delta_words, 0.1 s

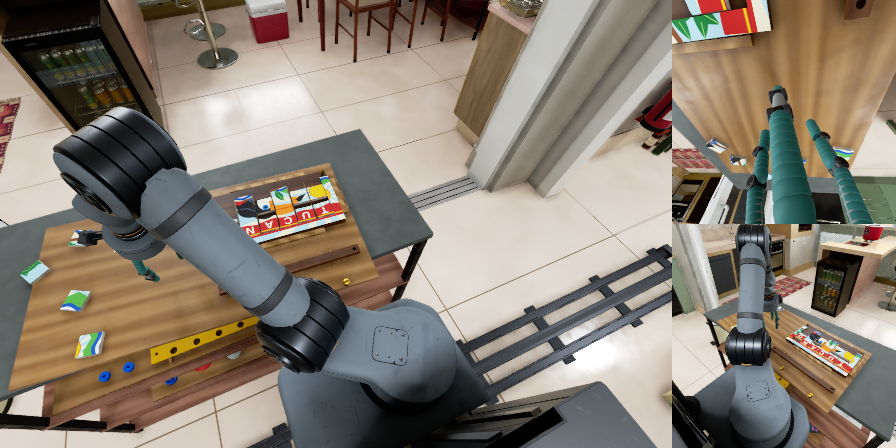R -424 679 359, -20 97 14, 79 25 -56, 71. Base. Camera 767, 0 82 57, 100 0 0

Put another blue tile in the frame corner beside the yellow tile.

R left 39 up 1 near 43 tipaway 1 cw 12
